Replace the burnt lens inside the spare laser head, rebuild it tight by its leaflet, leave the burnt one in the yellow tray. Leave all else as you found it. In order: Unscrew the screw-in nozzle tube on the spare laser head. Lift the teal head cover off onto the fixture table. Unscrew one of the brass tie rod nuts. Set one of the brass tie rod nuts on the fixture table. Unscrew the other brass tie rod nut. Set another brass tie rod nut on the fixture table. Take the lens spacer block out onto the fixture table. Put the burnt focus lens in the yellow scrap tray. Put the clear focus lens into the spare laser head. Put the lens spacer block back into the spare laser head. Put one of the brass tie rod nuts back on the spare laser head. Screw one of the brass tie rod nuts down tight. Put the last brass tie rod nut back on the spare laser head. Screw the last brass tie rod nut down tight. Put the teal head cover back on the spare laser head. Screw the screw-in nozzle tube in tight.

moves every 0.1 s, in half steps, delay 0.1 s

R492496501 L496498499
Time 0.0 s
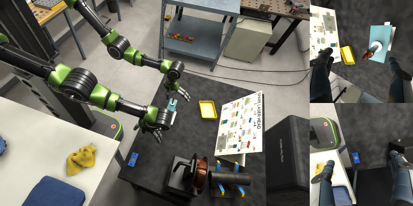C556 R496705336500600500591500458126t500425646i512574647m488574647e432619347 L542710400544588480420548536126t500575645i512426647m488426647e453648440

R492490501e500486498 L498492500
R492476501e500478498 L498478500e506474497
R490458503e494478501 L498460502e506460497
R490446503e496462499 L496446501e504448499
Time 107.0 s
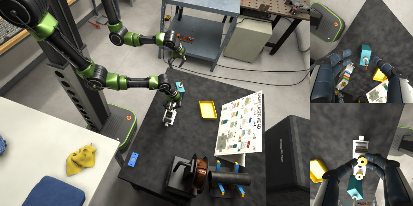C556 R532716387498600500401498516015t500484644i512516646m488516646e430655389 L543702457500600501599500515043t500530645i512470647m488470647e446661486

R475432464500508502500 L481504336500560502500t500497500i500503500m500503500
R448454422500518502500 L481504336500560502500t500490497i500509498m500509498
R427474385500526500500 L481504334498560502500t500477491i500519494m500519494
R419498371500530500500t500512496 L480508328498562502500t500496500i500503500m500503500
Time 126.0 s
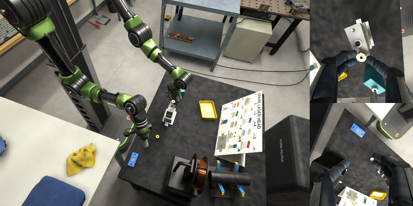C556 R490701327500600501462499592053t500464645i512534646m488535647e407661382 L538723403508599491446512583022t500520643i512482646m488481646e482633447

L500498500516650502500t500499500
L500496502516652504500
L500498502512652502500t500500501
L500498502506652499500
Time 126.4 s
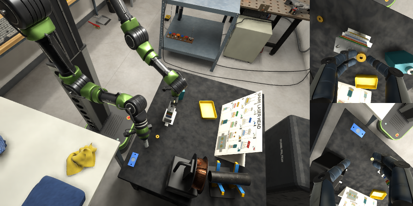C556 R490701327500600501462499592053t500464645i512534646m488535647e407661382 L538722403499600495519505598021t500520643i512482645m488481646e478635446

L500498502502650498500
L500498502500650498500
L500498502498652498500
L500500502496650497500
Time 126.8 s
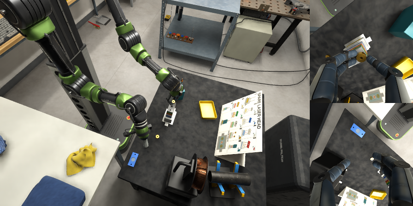C556 R490701327500600501462499592053t500464645i512534646m488535647e407661382 L537723403495600500593505538022t500520644i512482645m488481646e465649458

L500500500497638495500t500500499
L502500500497620495500
L500502500497594495500t500500499
L500502500496570497500
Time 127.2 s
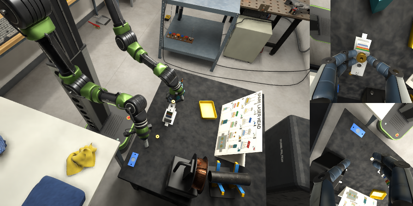C556 R490701327500600501462499592053t500464645i512534646m488535647e407661382 L538723403497600502594504466022t500521643i512482645m488481646e460654466

L500502500496542497500
L500500502498522500500
Lt500500501i500498500m500498500
Lt500502502i500497501m500497501
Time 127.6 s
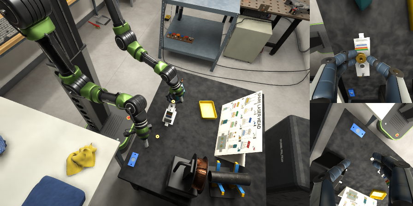C556 R490701327500600501462499592053t500464645i512534646m488535647e407661382 L538723403498600502586503448023t500521643i512481646m488481646e459654468

Li500496501m500497501
Lt500502501
Lt500496500i500504500m500505500
Lt500496500
Lt500496500m500505500
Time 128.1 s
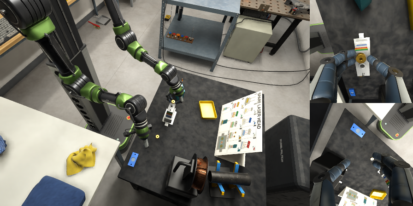C556 R490701327500600501462499592053t500464645i512534646m488535647e407661382 L538723403497600502585503448024t500521645i512480646m488481647e459654468

Lt500497499m500503499
Lt500482492i500513495m500514494
Lt500475487i500519492m500520491
L498500502500490500500t500476488i500516493m500520491
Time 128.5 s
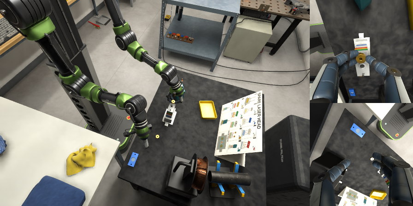C556 R490701327500600501462499592053t500464645i512534646m488535647e407661382 L538723403498600502585503448015t500517644i512486645m488484646e459654468

L496498501500464500500t500475487i500517493m500522490
L496500501500434500500t500479490i500514494m500519492
L494500501500402500500t500477489i500515494m500521491
L494500501500378500500t500475487i500516493m500523490
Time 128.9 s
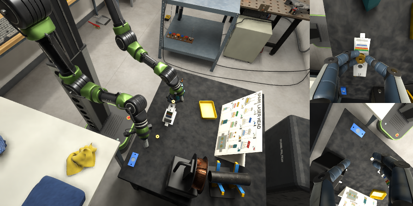C556 R490701327500600501462499592053t500464645i512534646m488535647e407661382 L538724403497600501595503469014t500516643i512488645m488484646e460654467

L496500499500362498500t500472484i500518491m500525488
L496498499500354498500t500472485i500517492m500524489
L496498499502350498500t500473486
L496498499500348498500
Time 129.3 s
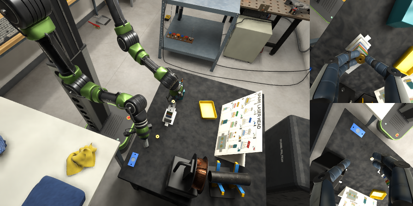C556 R490701327500600500462499592053t500464645i512534646m488535647e407661382 L538724404497600497583504555013t500516643i512488644m488484646e466647456

L498498500500348498500
L498498500496348497500
L498498500492348497500
L498498500490348497500
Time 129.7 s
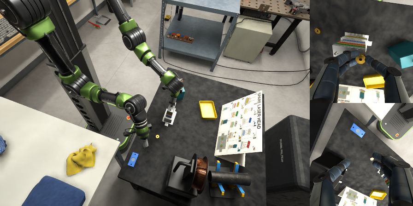C556 R490701327500600501462499592053t500464645i512534646m488535647e407661382 L537724404501600495521505598013t500516643i512488644m488485646e475639448

L498498502486348498500
L500498502486348500500
L500498502487348504500
L502498500491348509500
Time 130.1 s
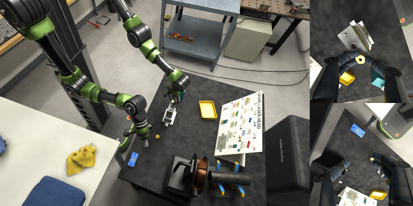C556 R490701327500600501462499592053t500464645i512534646m488535647e407661382 L537724403510599492430513571013t500516643i512488644m488484646e483632447

L502498500494348513500t500475487i500516492
L504496501498346516500
L504498503500346516500
L504498503502346514500
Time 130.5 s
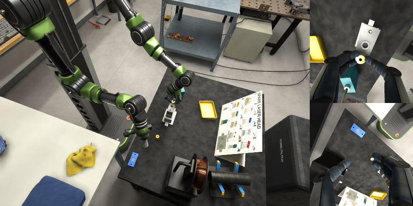C556 R490701326500600501462499592053t500464645i512534646m488535647e407661382 L537724403508600498400508501013t500516643i512488644m488484646e486632451

L501498504501348510500
L501498504499348506500
L499498506496348501500
L499498506496348499500t500474486m500525487
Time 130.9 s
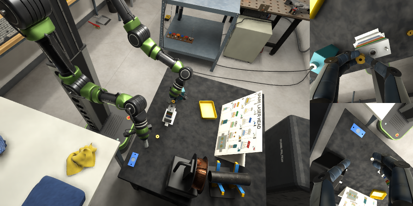C556 R490701326500600501462499592053t500464645i512534646m488535647e407661382 L538724402502600504436505424013t500516643i512488644m488484646e480641459

L497498506496348499500
L497498506496350499500
L495498505496366499500t500472486i500517492
L495498503496386497500
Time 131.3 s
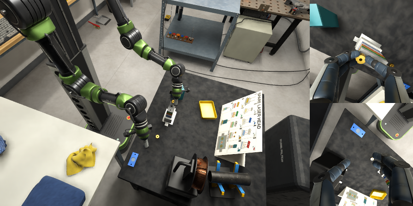C556 R490701327500600501462499592053t500464645i512534646m488535647e407661382 L538724403499600504517504402013t500516643i512488644m488485645e467651467

L495498503496412497500t500471484i500518491m500526487
L496498501498436498500i500517492
L496498501498462498500t500472485m500525487
hold
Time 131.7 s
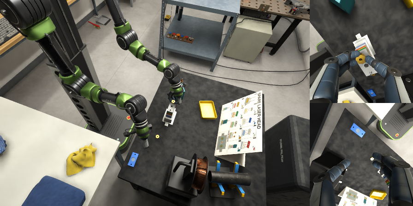C556 R490701327500600501462499592053t500464645i512534646m488535647e407661382 L538723403498600502564503423013t500516643i512488644m488485645e461654469

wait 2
L496498501500500500500
Lt500474486i500516492m500524488
L496496501t500487495i500508497m500512496
Lt500501500i500500501m500500501
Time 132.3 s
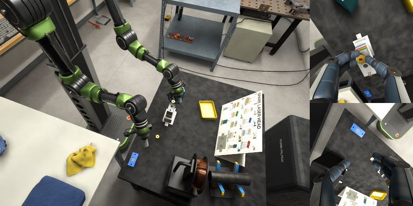C556 R490701327500600501462499592053t500464645i512534646m488535647e407661382 L538723403498600502566503425013t500517643i512488644m488485645e460654469

L496494501t500501500i500498500m500499500
L496492499t500502500i500497500m500498500
L496492499500518500500t500501499m500497499
L496492499500544500500
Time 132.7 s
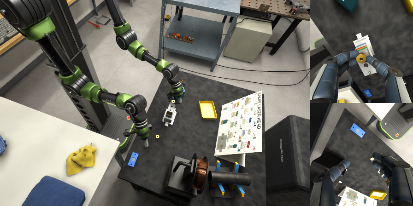C556 R490701327500600501462499592053t500464645i512534646m488535647e407661382 L538723403498600502566503425019t500520644i512485645m488483646e460654469

L498494502500578500500i500500499
L498496502500606500500
L500498502500626500500
L500498502498640500500
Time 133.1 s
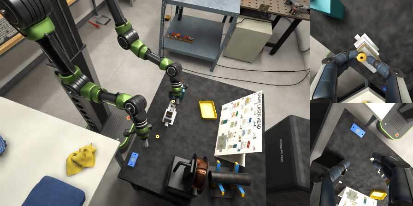C556 R490701327500600501462499592053t500464645i512534646m488535647e407661382 L537722403500600504516504401021t500521643i512484644m488481645e465652468

L500498502498646502500
L498498500498650502500
L498496502498650500500t500500501
L496496501498652498500
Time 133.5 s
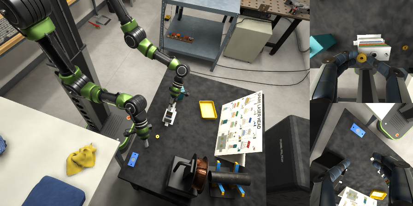C556 R490701327500600501462499592053t500464645i512534646m488535647e407661382 L538722403503600502435504424022t500521643i512484644m488481645e477644462

L495496503499652496500
L495496503499652492500t500499500
L495496505500650488500
L493496505500650484500t500498499
